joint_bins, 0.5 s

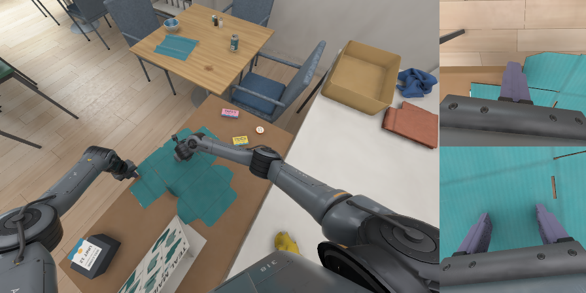R joints 46 4 -62 57 -45 -49 -100, 586 36 19, 36 13 -92, 35 -94 0, 70. L joints 78 23 -124 48 -52 15 -36, 589 316 12, 0 0 -100, 35 -94 -1, 0. Torso joints 478. Base. Camera 215 -25 809, 38 -18 -91, -42 -91 0

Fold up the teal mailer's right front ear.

128 128 128 128 128 128 128 190 139 141 138 151 125 124 132 1 128 128 128 128
